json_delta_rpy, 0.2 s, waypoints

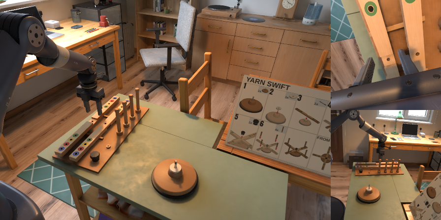R 621 141 72, 0 -1 -100, 10 -99 1, 52. Base. Camera -12 -517 682, 74 35 -57, 45 -89 2

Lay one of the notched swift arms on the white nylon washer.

{"arm": {"position": {"x": 8.2, "y": 1.2, "z": -24.5}, "rotation": {"roll": 0.0, "pitch": -0.1, "yaw": 0.0}}}
